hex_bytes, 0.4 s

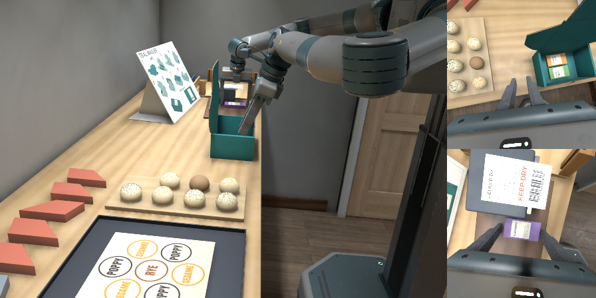R 76 462 1702, 1 98 21, 100 0 -3, 106. L 77 350 1037, -32 93 20, 12 -16 98, 28. Base. Camera 489, 2 37 93, 100 -5 0

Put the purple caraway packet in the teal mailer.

8017FC804800800800389800800800800800800C88800800800
